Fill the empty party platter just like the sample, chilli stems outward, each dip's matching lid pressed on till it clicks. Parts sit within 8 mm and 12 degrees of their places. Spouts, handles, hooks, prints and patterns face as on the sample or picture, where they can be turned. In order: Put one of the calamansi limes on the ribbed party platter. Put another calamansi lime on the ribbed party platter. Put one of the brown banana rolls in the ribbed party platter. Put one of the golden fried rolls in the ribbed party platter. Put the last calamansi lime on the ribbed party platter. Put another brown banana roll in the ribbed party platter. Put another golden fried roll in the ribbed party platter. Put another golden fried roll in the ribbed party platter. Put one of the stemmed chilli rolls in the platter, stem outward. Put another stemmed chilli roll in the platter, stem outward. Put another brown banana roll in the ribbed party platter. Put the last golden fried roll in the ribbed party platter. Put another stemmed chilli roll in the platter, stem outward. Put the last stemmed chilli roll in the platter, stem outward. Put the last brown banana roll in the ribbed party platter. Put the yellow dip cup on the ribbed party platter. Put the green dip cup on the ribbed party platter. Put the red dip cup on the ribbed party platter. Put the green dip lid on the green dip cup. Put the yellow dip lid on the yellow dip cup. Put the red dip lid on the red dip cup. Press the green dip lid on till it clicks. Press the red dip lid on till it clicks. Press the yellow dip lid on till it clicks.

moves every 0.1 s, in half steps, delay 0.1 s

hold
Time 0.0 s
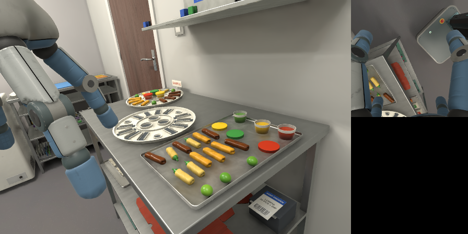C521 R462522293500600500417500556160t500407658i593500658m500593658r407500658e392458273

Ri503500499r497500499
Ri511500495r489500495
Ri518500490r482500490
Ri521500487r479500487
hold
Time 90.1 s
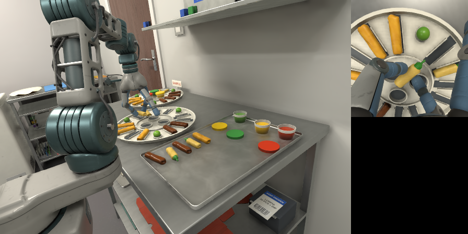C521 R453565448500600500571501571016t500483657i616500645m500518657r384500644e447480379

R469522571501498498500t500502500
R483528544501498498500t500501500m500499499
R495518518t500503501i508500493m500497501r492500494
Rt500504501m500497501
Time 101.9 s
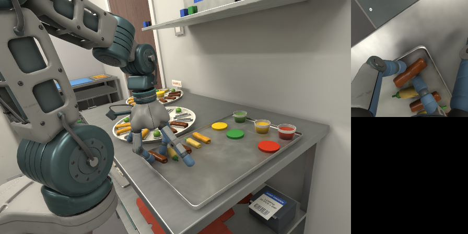C521 R477575372500600500567500574022t500480657i624500638m500521658r376500638e446474317

Rt500505500m500495500
Rt500501500m500498499
Rt500501499i499500501m500497498r502500501
Ri498500502r503500502
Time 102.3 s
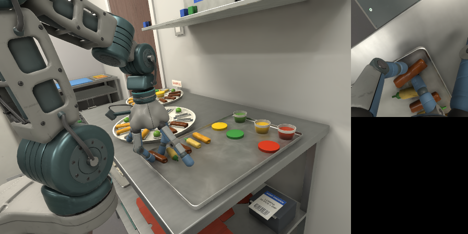C521 R477574372500600500567500574018t500482658i624500638m500519658r376500638e446474317

Ri497500503r503500503
Rr504500503
R500498500
Ri499500501r504500503
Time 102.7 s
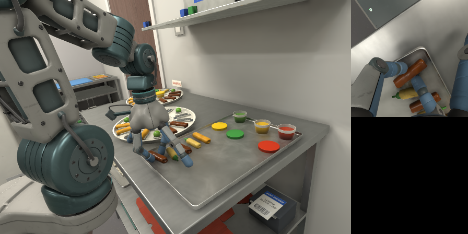C521 R477575372500600500567500574017t500482658i621500641m500518657r380500642e446474317

R500496500
R500492500
R501478503500498500500
R504466512500496500500
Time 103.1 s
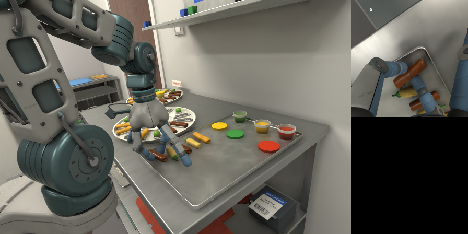C521 R477572372500600500567500574017t500482658i620500642m500518657r383500644e445475316

R513460538500490500500
R523464566500482500500
R529476585499474502500
R532488592500472500500e543502582
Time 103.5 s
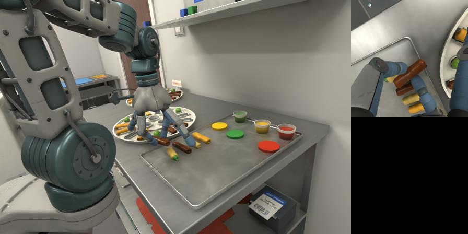C521 R481565384500600500557500582017t500482658i620500642m500518657r383500644e449474325

R533496594500472500500
R531500593501472498500
R532502596501472498500
R533502594501472498500
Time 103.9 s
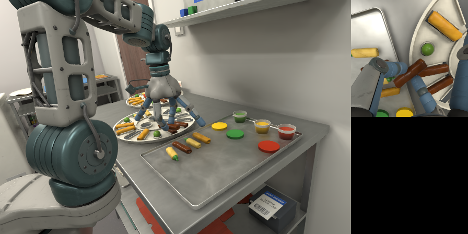C521 R487564402499600500541501591017t500482658i620500642m500518657r383500644e456475339

R533500594501472498500
R533502594501474498500
R531508593501474498500
R531514586503474499500
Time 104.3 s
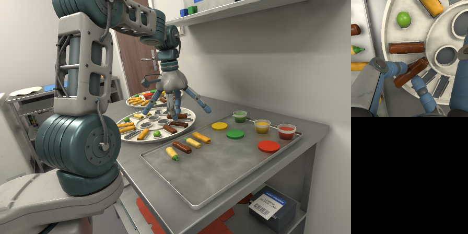C521 R495565424500600499520501598017t500482658i620500642m500518657r383500644e464482363

R522520563503482499500
R513524535501490498500
R504516515
R501506506
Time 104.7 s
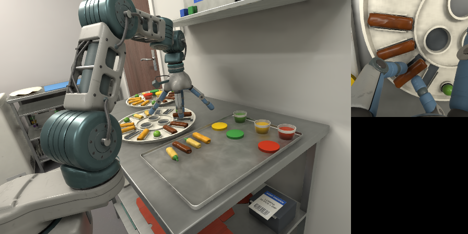C521 R498569434500600499511501599017t500482658i620500642m500518657r383500644e467486372

hold
hold
R501510498
R502518497
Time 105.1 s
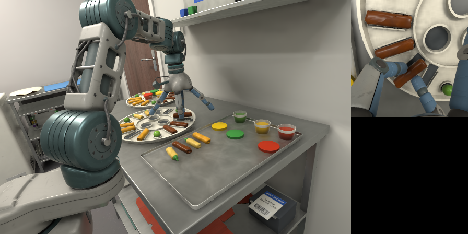C521 R498570434500600500511500599017t500482658i620500642m500518657r383500644e467486372

R501516496
R499510497
R500506500
hold
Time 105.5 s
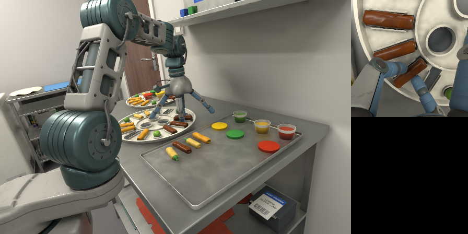C521 R499573433500600500511500599017t500482658i620500642m500518657r383500644e467487372

hold
hold
Rm500499500
R500502500t500500501m500499500
Rt500498500m500502500
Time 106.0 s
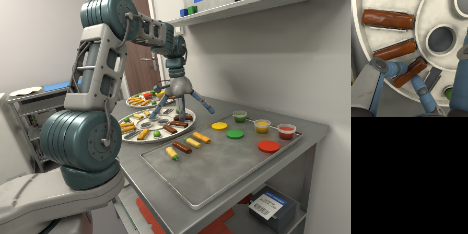C521 R499573434500600500511500599018t500481658i620500642m500518658r383500644e467487372

R500498500t500496500m500504500
R501482496500502500500
R503466488500506500500
R512462460500524500500i502500498r496500497
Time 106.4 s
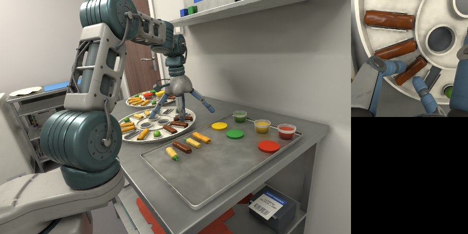C521 R499570432500600500513500599025t500478658i620500642m500522658r383500644e466486371

R521466432500542500500i503500497r495500496
R528478413500554500500r494500495
R529490406500556500500i502500498
R529498406499558502500
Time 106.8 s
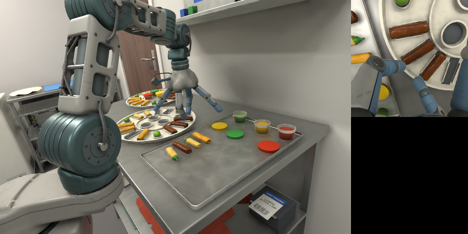C521 R504565416500600500547499588026t500478658i623500639m500522658r378500639e465481358

R529502406499558502500i501500499
R529508411500556500500r499500499
R525514416500550500500e500496447
R520520439499536502500
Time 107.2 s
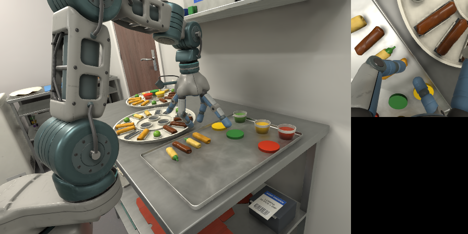C521 R510566397500600501578499563026t500478658i624500638m500522658r376500638e465478345

R510524463499522502500
R505518486
hold
hold
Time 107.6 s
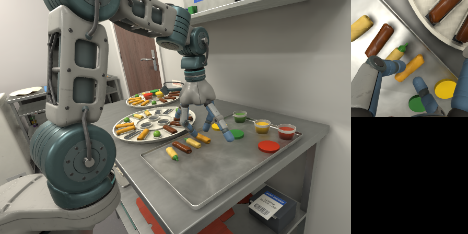C521 R512570392500600500584500554026t500478658i624500638m500522658r376500638e466478343

hold
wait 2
R502510504502502501500
R502518504505504503500
R503520502505504503500
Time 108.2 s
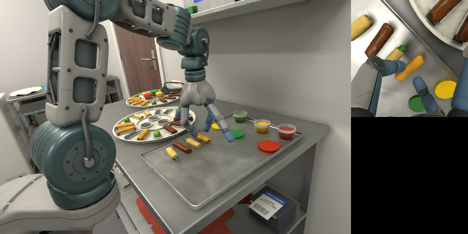C521 R512571393499600501584500554026t500478658i624500638m500522658r376500638e467479343

R503514499504502501500
hold
R502502501502498501500
R505502503
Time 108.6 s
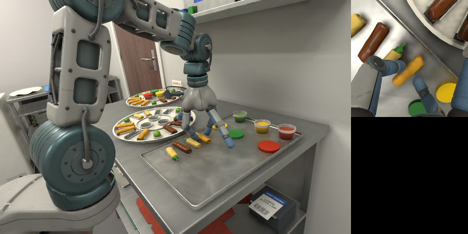C521 R512573393498600504585500553026t500478658i624500638m500522658r376500638e467479343

R508502506
R507500504
R503500502
R498502499
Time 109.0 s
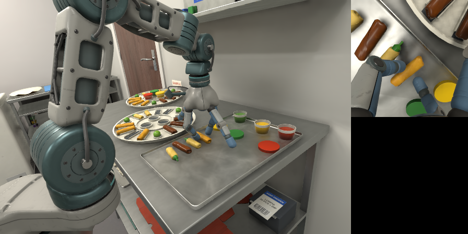C521 R513574394497600504585500553026t500478658i624500638m500522658r376500638e469480344

R495506497
hold
hold
hold
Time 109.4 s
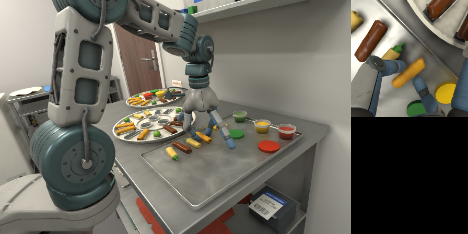C521 R513575393498600504585500553026t500478658i624500638m500522658r376500638e468480344

Rt500506500m500495500
R501500498
Rt500506500m500495500
Rt500502499m500499499
Rt500502498i498500502m500496498r502500502
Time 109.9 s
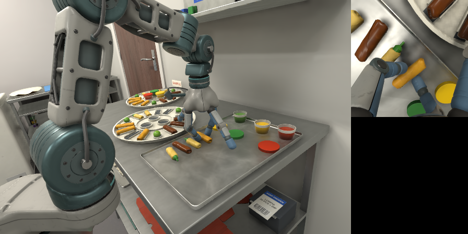C521 R513574393498600504585500553018t500482658i624500638m500519658r376500638e468480344

Ri496500504r504500503
Rt500503499i495500504m500495498r504500504
Ri495500504r505500504
hold
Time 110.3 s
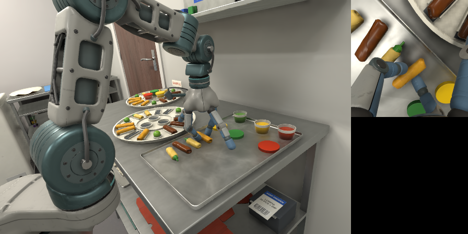C521 R513575393498600504585500553017t500483657i620500642m500519658r379500641e468480344

hold
R498496499
R498492499
R494476501500504500500
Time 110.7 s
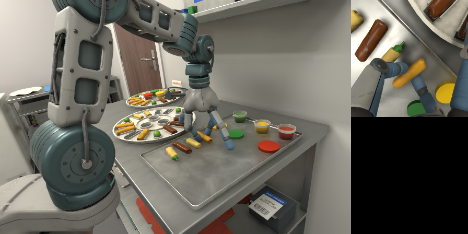C521 R513574393498600504585500553017t500483658i618500643m500519658r383500643e468479343

R487460505500508500500
R453456516498526499500
R418464529498546499500
R395478538497556501500
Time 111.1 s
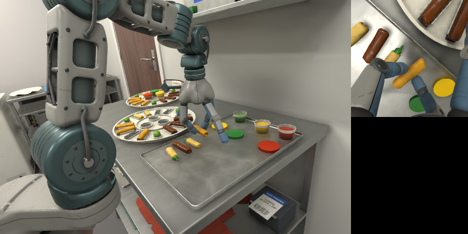C521 R506567395499600504591500541016t500483658i618500643m500519658r383500643e461477341

R389490539497560501500
R387498539497562501500
R386500541497562501500
R387500539499562502500
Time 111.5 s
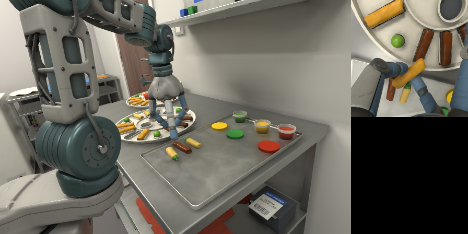C521 R486565402501600503600499504016t500483658i618500643m500519658r383500643e453475341

R389502539499560502500
R392506538498560503500e489498524
R399512536498556503500e492500530
R426522525499542502500
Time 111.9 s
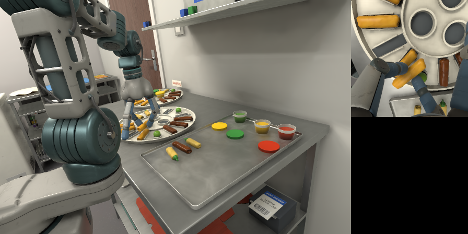C521 R462565411501600501592499460016t500483658i618500643m500519658r383500643e449474344

R454526515499524502500
R481518507501512503500
R496506502
hold
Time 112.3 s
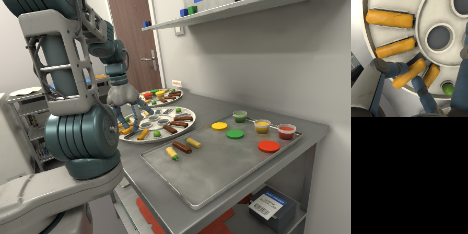C521 R451570415500600500581500441016t500483658i618500643m500519658r383500643e447474349

R502500501
hold
hold
R502508501500502500500
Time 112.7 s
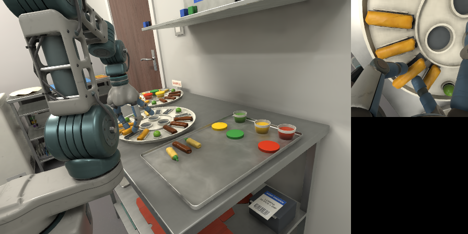C521 R451570415500600500581500441016t500483658i618500643m500519658r383500643e447474349

R502516504500504500500
R502516504
R501510503
hold
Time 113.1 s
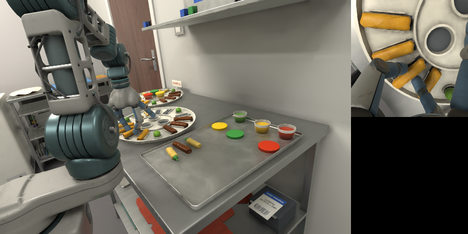C521 R451572415500600500580500440016t500483658i618500643m500519658r383500643e447474351

R500502500
hold
hold
R500502500t500501500i499500501m500497499r501500501
Rm500499500r500500501
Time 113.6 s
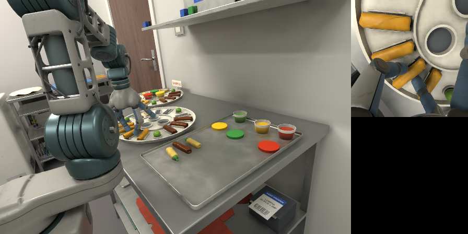C521 R451573415500600500580500440017t500483658i618500643m500519658r383500643e447475351

Rt500499500i501500500m500501500r500500499
R500498500t500497500i501500499m500504500
R502484497t500496500i500500499m500504500r499500499
R507468490500494500500i500500499r501500500
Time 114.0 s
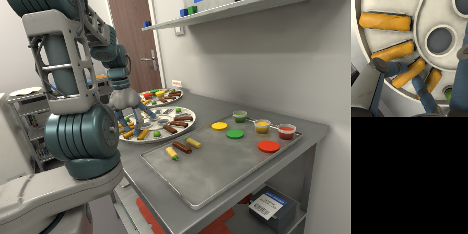C521 R451572415500600500580500440022t500480658i618500643m500521658r382500643e447474351

R527462470500478500500t500498500i503500498m500501500r497500497
R549466446500462500500i505500496r496500496
R564478427500452500500i505500496r495500496
R568488420498446499500r496500497
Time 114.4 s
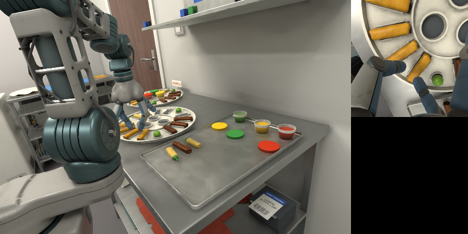C521 R460565405500600501592501461025t500478658i622500640m500522658r379500640e448474338

R570496422498444499500
R570500422498444499500i501500499r499500499
R570500422500444500500
R568502420500444500500
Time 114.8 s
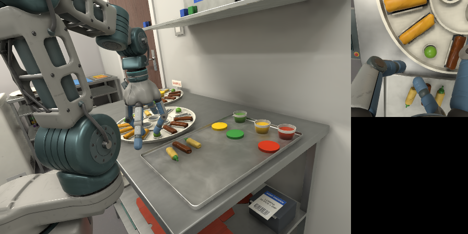C521 R475565388500600501600500501025t500478658i623500639m500522658r376500638e447475326

R566508424498448499500
R560514432498452499500
R544522453498464499500
R526526472498480499500
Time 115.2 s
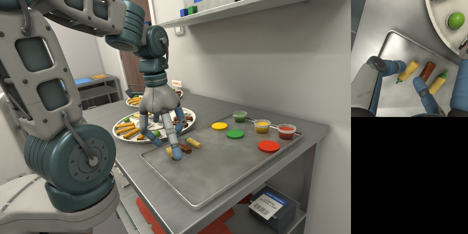C521 R486567375499600501595500532025t500478658i624500639m500522658r376500638e447474321

R509518490498492499500
hold
hold
hold
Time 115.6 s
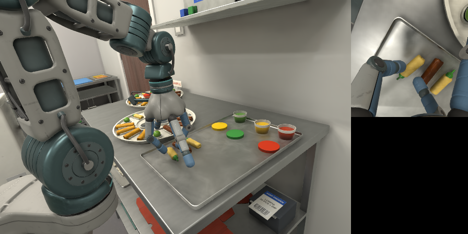C521 R488570373500600500593500538025t500478658i624500639m500522658r376500638e448474322

hold
R500510500503500499500
R500520500506502502500
R498522499
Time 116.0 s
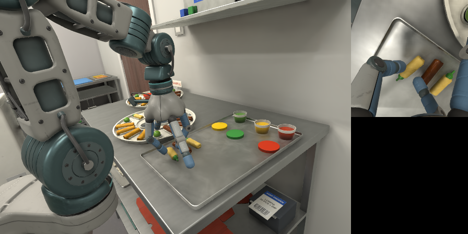C521 R488571373500600501593500538025t500478658i624500639m500522658r376500638e448474322

R500516500503502502500
R498510499
hold
R496500499
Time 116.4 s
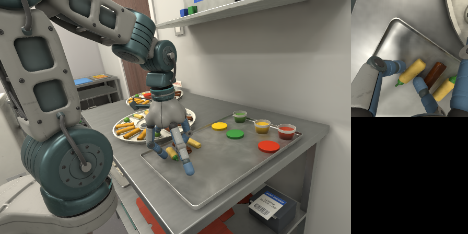C521 R488574373499600503593500536025t500478658i624500639m500522658r376500638e449474322

R496500499
R497500498
hold
R500500500
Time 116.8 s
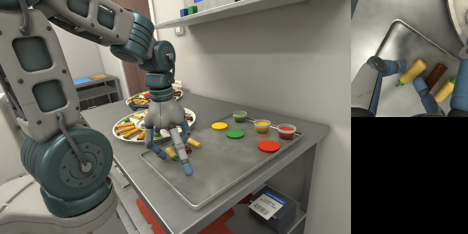C521 R487574372499600503593500536025t500478658i624500639m500522658r376500638e448474322

R503502502
hold
hold
hold
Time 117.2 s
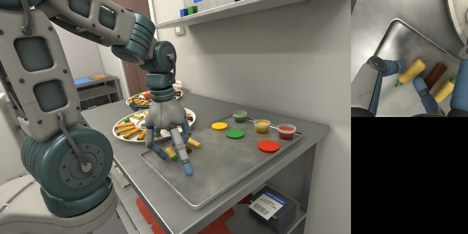C521 R488575373499600503593500537025t500478658i624500639m500522658r376500638e449474322

R501500498t500506500m500495500
hold
Rt500506500m500495500
Rt500502499m500498499
Rt500503498i499500501m500496498r501500501
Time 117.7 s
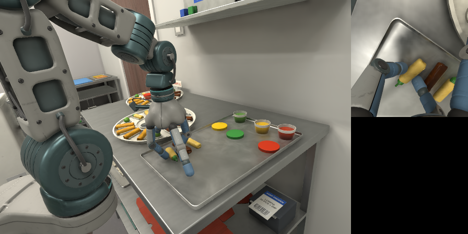C521 R488574373499600503593500537017t500483659i624500639m500519658r376500638e449474322

Ri498500502r502500502
Ri497500502r503500503
Rt500502499i498500502
Ri498500502
R500498500i496500503r501500501
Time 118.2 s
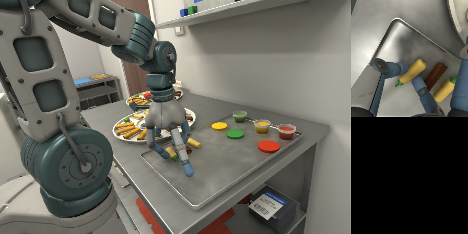C521 R488575373499600503593500536017t500483658i621500641m500519658r379500641e449474322

R500496500i498500502
R500492500501498498500
R499476504501496498500i498500501
R499460512500490500500i499500500
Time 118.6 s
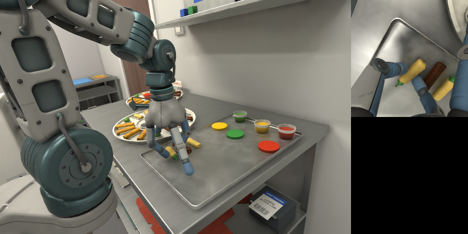C521 R488573373499600503593500537017t500483658i619500643m500519658r380500641e448474321

R498458539500472500500
R497468565500454500500i499500500
R496480582497444501500
R495490583498440499500
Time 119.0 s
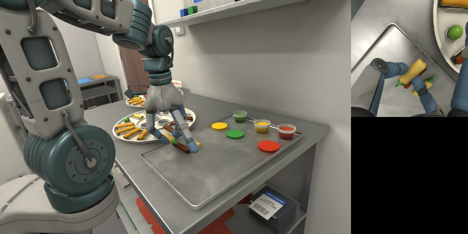C521 R487565385498600502578500563017t500483658i617500644m500519658r380500641e450474327

R495496583498440499500
R495498583500440500500
R495500586500440500500
R496500584501440498500
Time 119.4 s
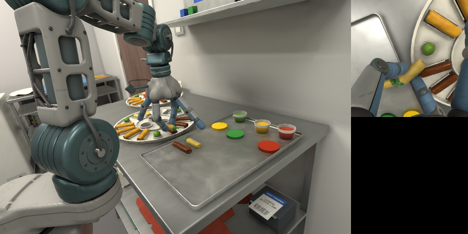C521 R486564402497600501543501590017t500483658i616500644m500519658r380500641e456475342

R495500583501440498500
R495500583501440498500
R493500585501440498500
R495500583501440498500i501500500m500496498
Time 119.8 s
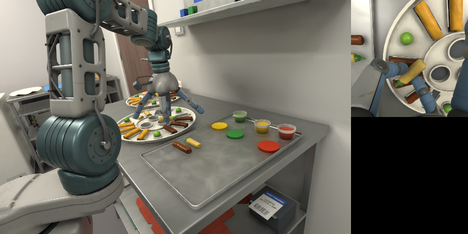C521 R485564420498600500499500600017t500483658i616500644m500519658r380500641e459478357

R495500583501440498500
R495500583501440498500e510528567
R495500583501440498500
R496500582501440498500
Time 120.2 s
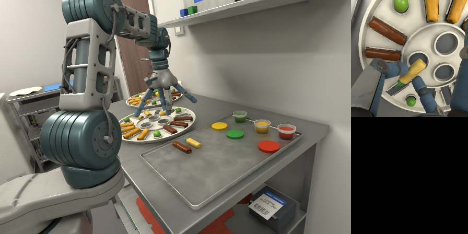C521 R484564436499600499461501592017t500483658i617500644m500519658r380500641e460482369

R493502585503440499500
R493504585503440499500
R497506580504442498500
R496512574502446497500
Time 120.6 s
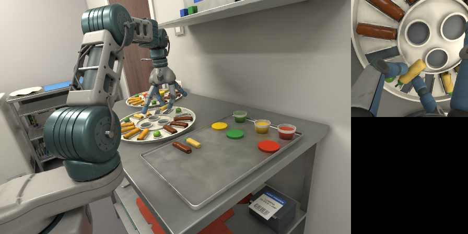C521 R483565456499600500422500562017t500483658i617500644m500519658r380500641e461491388

R495520557501458498500
R497526537501474498500
R502518516503488499500
hold
